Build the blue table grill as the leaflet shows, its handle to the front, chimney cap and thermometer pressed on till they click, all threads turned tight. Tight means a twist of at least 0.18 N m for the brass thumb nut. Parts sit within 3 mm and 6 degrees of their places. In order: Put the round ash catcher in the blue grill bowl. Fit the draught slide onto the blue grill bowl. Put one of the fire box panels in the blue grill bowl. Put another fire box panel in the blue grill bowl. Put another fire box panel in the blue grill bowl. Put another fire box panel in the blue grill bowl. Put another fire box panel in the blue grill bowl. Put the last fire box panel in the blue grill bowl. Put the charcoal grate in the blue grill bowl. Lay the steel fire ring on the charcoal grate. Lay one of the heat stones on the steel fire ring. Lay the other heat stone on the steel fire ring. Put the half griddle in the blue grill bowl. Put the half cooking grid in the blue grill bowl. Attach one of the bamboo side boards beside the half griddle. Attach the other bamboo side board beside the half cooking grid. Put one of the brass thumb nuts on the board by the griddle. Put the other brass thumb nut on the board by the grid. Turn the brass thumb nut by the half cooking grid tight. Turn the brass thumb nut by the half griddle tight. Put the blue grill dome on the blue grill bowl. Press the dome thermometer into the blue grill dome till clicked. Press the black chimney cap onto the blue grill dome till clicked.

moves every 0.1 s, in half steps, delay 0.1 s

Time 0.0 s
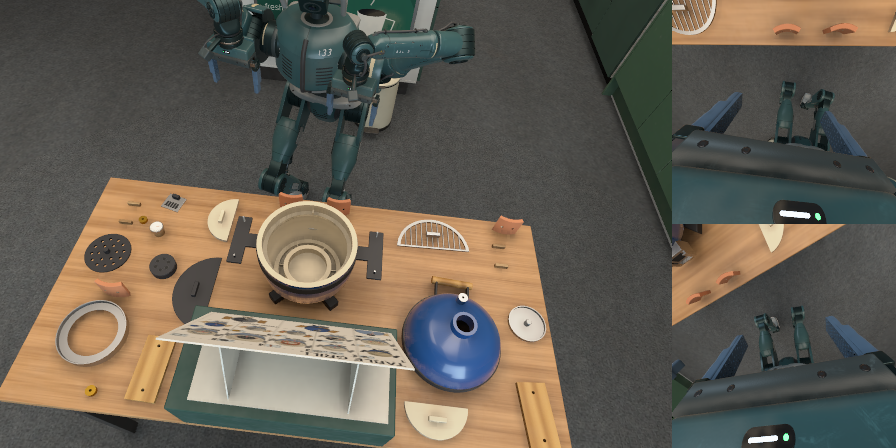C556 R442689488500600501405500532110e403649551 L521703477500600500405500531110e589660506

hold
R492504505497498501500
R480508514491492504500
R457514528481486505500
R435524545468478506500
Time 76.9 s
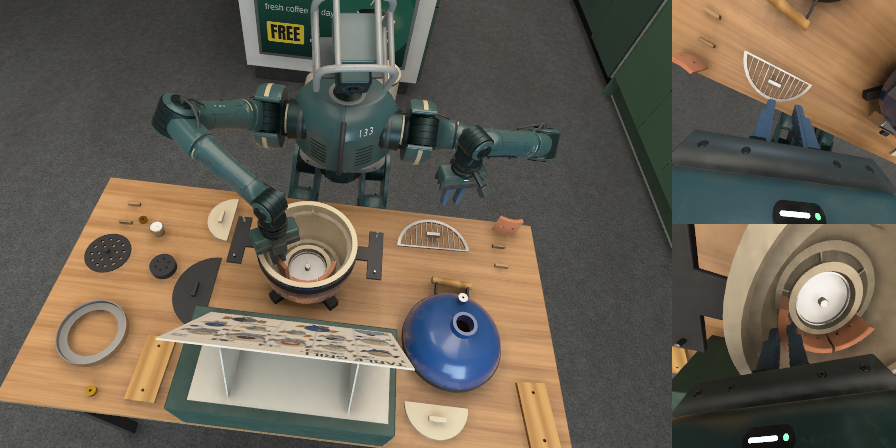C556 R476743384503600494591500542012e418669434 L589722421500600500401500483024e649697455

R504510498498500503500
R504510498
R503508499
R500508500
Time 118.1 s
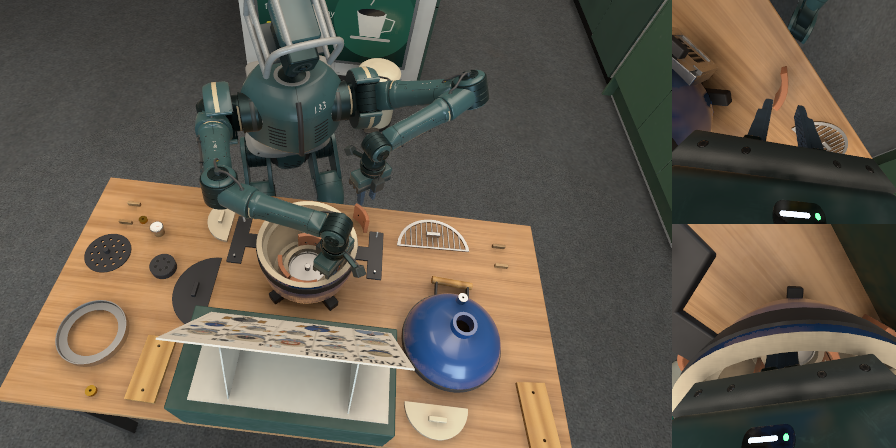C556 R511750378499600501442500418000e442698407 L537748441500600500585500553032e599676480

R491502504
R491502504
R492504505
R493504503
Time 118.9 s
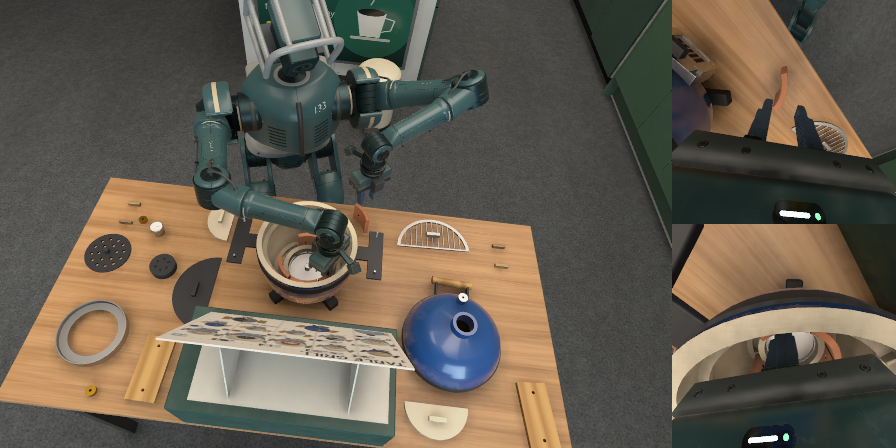C556 R508750380499600501442500418000e439698407 L537748441500600500585500553032e599676480

L500510500
L501522498
L501538498500502500500
L501550498
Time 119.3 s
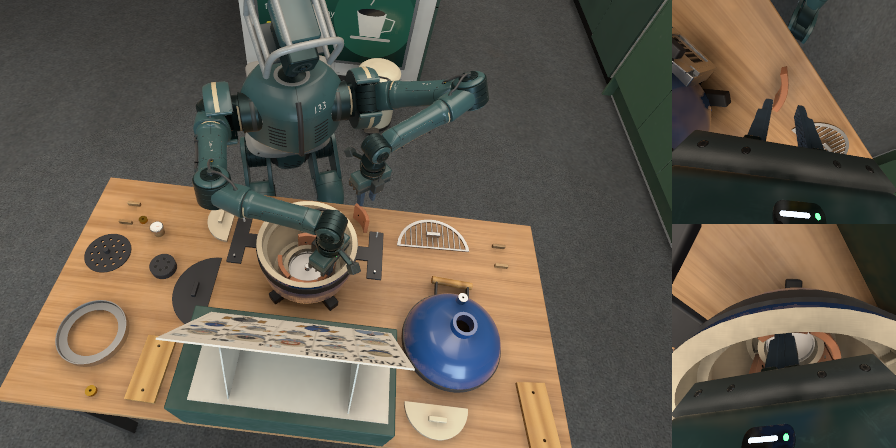C556 R508750380499600501442500418000e439698407 L537750440500600500585500553032e599677479

L501550498
L501544498
L500532500
L498520499
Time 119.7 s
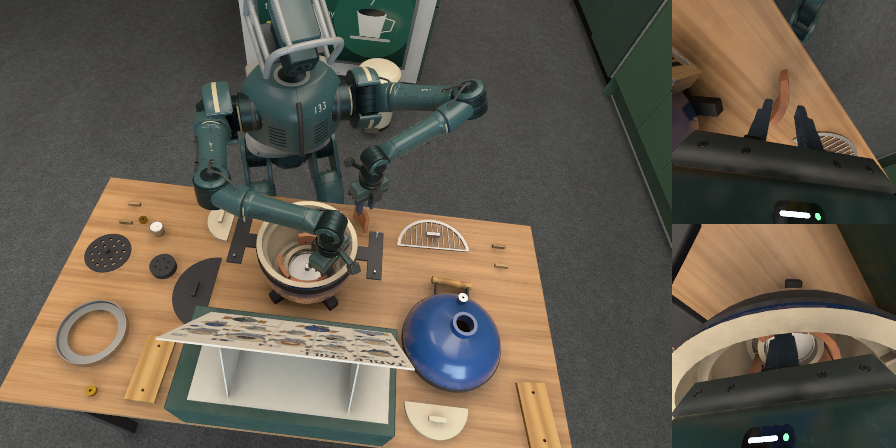C556 R508750380499600501442500418000e439698407 L537761440500600500585500553032e599681475

L498510499
hold
hold
L502500501500500500468
hold
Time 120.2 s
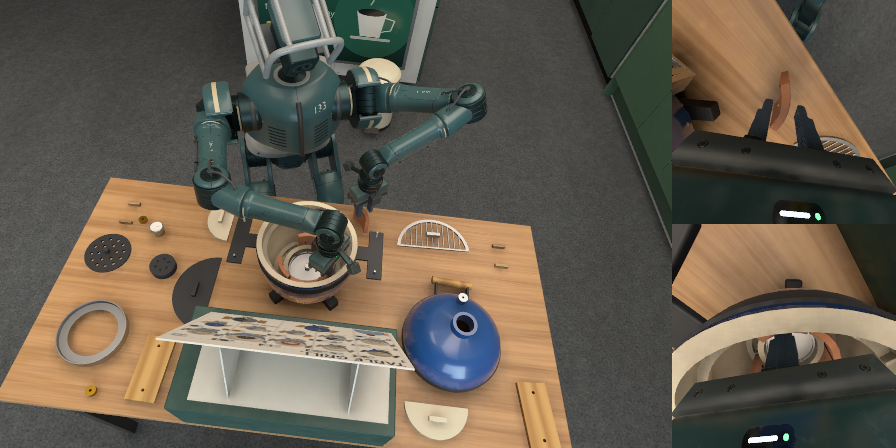C556 R508750380499600501442500418000e439698407 L537764440500600500585500552032e599682474

L500500500
hold
hold
hold
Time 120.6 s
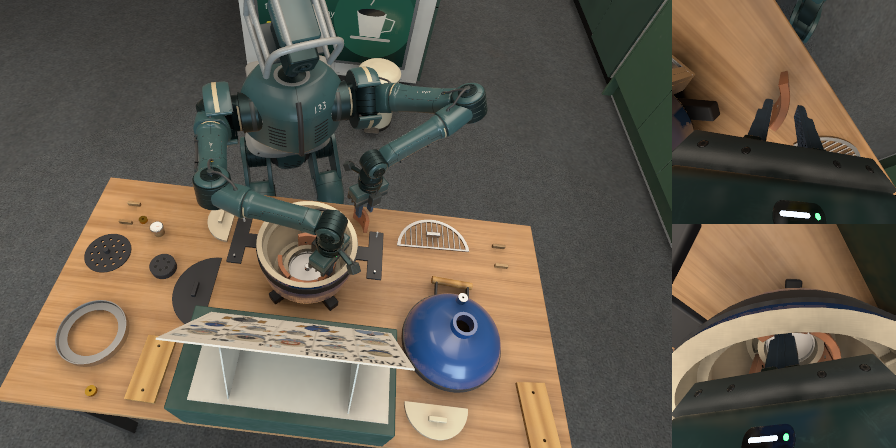C556 R508750380499600501442500418000e439698407 L537764440500600500585500552023e599682474

hold
hold
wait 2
R500494500 L500496500
R500484500 L500488500
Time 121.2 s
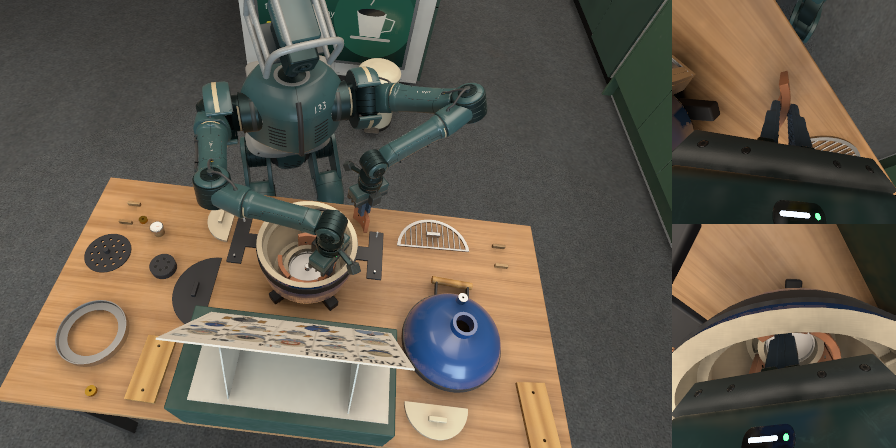C556 R508750380499600501442500418000e439698407 L537764440500600500585500553012e599682474

R499468502 L498476499
R496456502 L498466496e495480509
R490452505500504500500 L495450490
R477450512500508500500 L489434479498502499500
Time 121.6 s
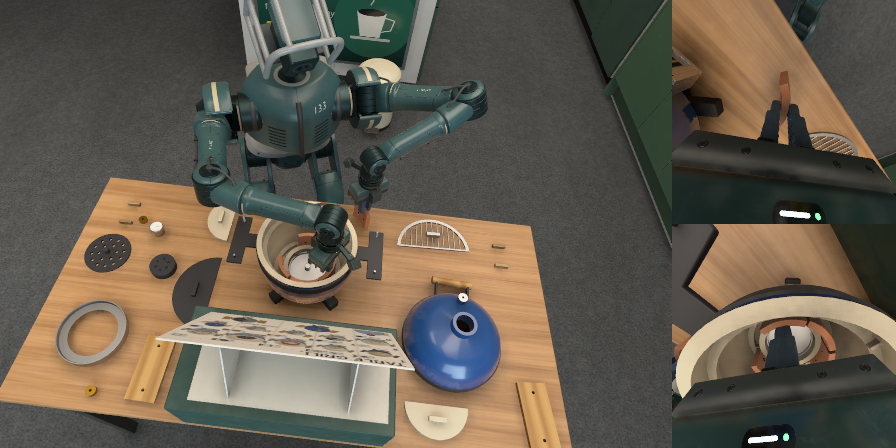C556 R508744380499600501442500418000e439695407 L537759440500600500585500553012e598680475

R455452524500514500500 L481416470498504499500
R432456536500520500500 L475404459499504497500
R415460544500526500500 L471398455499504497500
R407464549501530498500 L472398453498504499500e459456487
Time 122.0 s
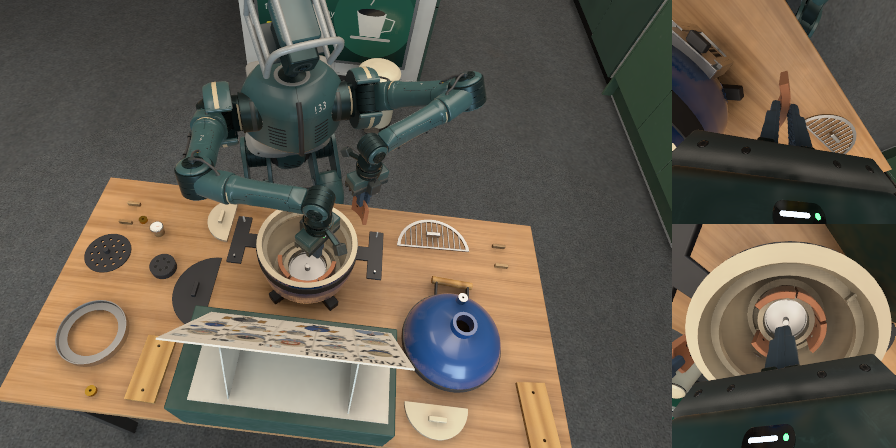C556 R499733385499600501434500425000e428689407 L533741433501600499586500551012e594672475

R403468552500530500500 L472400453497504501500e456458488
R402472553500530500500 L472402453498504499500
R400478554502532501500 L470414449498504499500
R400486554502532501500e402494539 L466432444498504499500
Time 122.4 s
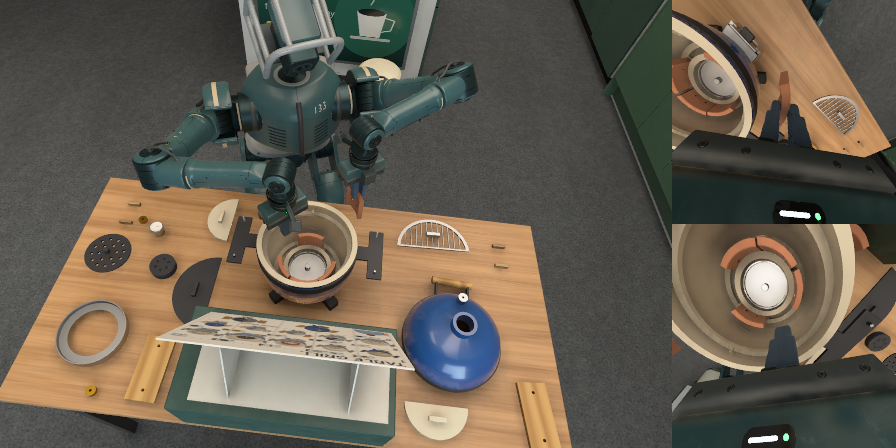C556 R478726396500600500419500442000e406686411 L527719423501600498588500548012e584664471

R400490554502530501500 L464456439497506498500
R398494553502532501500 L462478435497506498500
R397498555502532501500 L463506433497506498500
R397498555500532500500 L468532441
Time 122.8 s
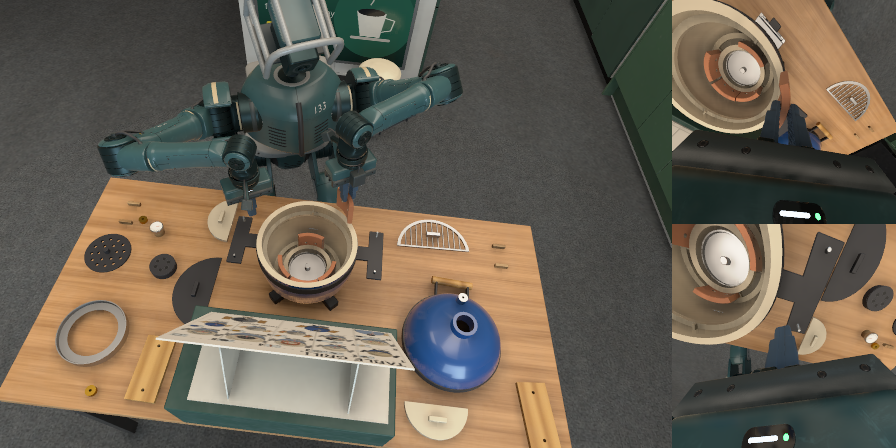C556 R456723408500600500407500463000e384687421 L519708409502600497590499544012e572661463

R398498553500532500500 L478558459497502501500
R400498554502532501500 L487576476497502501500
R408498552502530501500 L496578488
R417498545502526501500 L499568495e506518487
